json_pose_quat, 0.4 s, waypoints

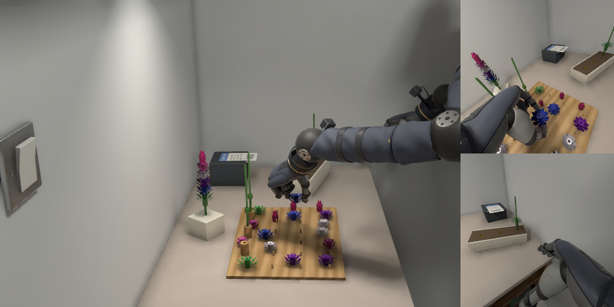R 335 -147 104, 34 37 -86, 78 -63 3, 96, tips 15 -12 123, 21 106 124, 4 106 125, -13 107 122, -28 104 102. L 496 280 101, -12 -40 -91, -96 28 0, 20, tips 15 -22 124, 15 -71 125, 7 -44 64, -10 -41 57, -22 -41 51. Camera 115 1601 652, 36 -88 -30, -93 -37 -5
{"right": {"position": [0.335, -0.147, 0.104], "rotation": [0.099, -0.870, -0.418, -0.241], "gripper": 0.096, "thumb": [0.015, -0.012, 0.123], "index": [0.021, 0.106, 0.124], "middle": [0.004, 0.106, 0.125], "ring": [-0.013, 0.107, 0.122], "little": [-0.028, 0.104, 0.102]}, "left": {"position": [0.496, 0.280, 0.101], "rotation": [0.171, 0.587, -0.781, 0.127], "gripper": 0.020, "thumb": [0.015, -0.022, 0.124], "index": [0.015, -0.071, 0.125], "middle": [0.007, -0.044, 0.064], "ring": [-0.010, -0.041, 0.057], "little": [-0.022, -0.041, 0.051]}}

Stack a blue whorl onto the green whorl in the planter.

{"right": {"rotation": [0.099, -0.871, -0.417, -0.241]}, "left": {"position": [0.508, 0.195, 0.153], "rotation": [0.173, 0.587, -0.781, 0.128], "gripper": 0.005, "thumb": [0.016, -0.034, 0.122], "index": [0.016, -0.061, 0.123], "middle": [0.007, -0.045, 0.063], "ring": [-0.011, -0.042, 0.056], "little": [-0.021, -0.041, 0.051]}}
